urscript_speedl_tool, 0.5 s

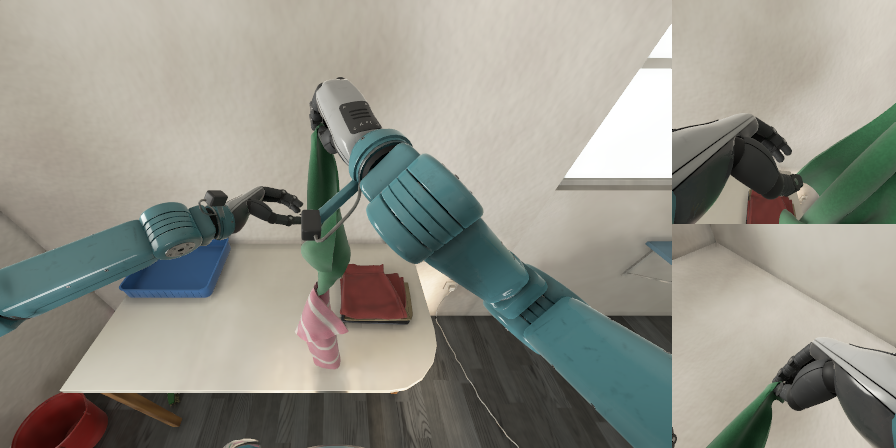R -21 144 363, -29 53 80, -19 -85 49, 0, tips 15 46 121, 21 55 126, 4 54 124. L -84 335 407, 90 42 12, 14 0 -99, 31, tips 15 -24 124, 21 -70 125, 4 -70 125. Base. Head 0 42. Camera 1011, 0 67 74, 100 0 0

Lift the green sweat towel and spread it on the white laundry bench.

speedl(in_tool([0.000, 0.000, 0.000, 0.00, 0.00, 0.00]), a=5) # right
rq_move(255) # right
set_thumb([0.000, 0.000, 0.000]) # right
set_index([0.000, 0.000, 0.000]) # right
set_middle([0.000, 0.000, 0.000]) # right
speedl(in_tool([-0.001, -0.001, 0.041, 0.00, 0.00, 0.00]), a=5) # left
rq_move(174) # left
set_thumb([0.000, 0.000, 0.000]) # left
set_index([0.000, 0.000, 0.000]) # left
set_middle([0.000, 0.000, 0.000]) # left
set_base([0.000, 0.000, 0.000])
set_head([0.00, 0.00])
